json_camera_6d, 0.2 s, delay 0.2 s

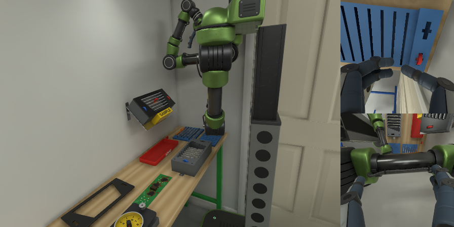R 191 -429 1147, 8 95 30, -92 -5 40, 126, tips 0 -75 146, 12 74 147, -12 74 147. L 348 117 1380, 7 95 29, 50 -29 81, 12, tips 0 15 129, 12 -14 131, -12 -14 131. Base. Camera 1471, -7 -95 -31
{"right": {"position": [0.191, -0.429, 1.147], "rotation": [-0.396, 0.309, -0.865, -0.915, -0.055, 0.399], "gripper": 0.126, "thumb": [0.000, -0.075, 0.146], "index": [0.012, 0.074, 0.147], "middle": [-0.012, 0.074, 0.147]}, "left": {"position": [0.348, 0.117, 1.380], "rotation": [-0.861, -0.087, 0.501, 0.503, -0.290, 0.814], "gripper": 0.012, "thumb": [0.000, 0.015, 0.129], "index": [0.012, -0.014, 0.131], "middle": [-0.012, -0.014, 0.131]}, "base": [0.000, 0.000, 0.000]}

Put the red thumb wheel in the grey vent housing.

{"right": {"position": [0.190, -0.429, 1.146], "rotation": [-0.396, 0.308, -0.865, -0.915, -0.054, 0.400], "gripper": 0.126, "thumb": [0.000, -0.075, 0.146], "index": [0.012, 0.074, 0.147], "middle": [-0.012, 0.074, 0.147]}, "left": {"position": [0.374, 0.114, 1.425], "rotation": [-0.862, -0.089, 0.499, 0.501, -0.299, 0.812], "gripper": 0.012, "thumb": [0.000, 0.015, 0.129], "index": [0.012, -0.013, 0.131], "middle": [-0.012, -0.014, 0.131]}, "base": [0.000, 0.000, 0.000]}
